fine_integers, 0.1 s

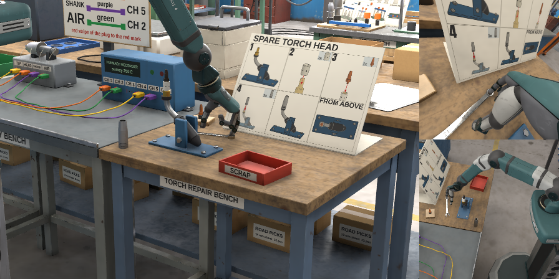R 610 -341 30, 17 35 -92, 38 -89 -27, 47, tips 15 4 125, 15 88 126, 6 43 75. Base. Camera -1092 -1069 582, 87 39 -30, 41 -91 1
60956,-34071,3036,-27524,-5025,-3374,4696,1466,399,12473,1535,8843,12556,605,4347,7464,0,0,0

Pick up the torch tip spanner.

62029,-37606,2897,-27877,-4713,-3945,4724,1462,416,12475,1480,8900,12551,606,4345,7405,11,0,-3
